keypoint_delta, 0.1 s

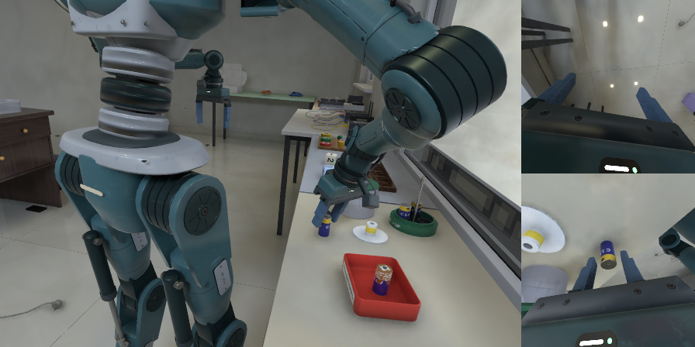R 170 327 646, -19 94 28, -84 -1 -55, 44. L -158 200 1102, 0 100 0, -85 0 52, 110. Base. Camera 369, 2 33 94, 100 -6 0

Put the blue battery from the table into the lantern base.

R500500500467500478534500522 B500500500
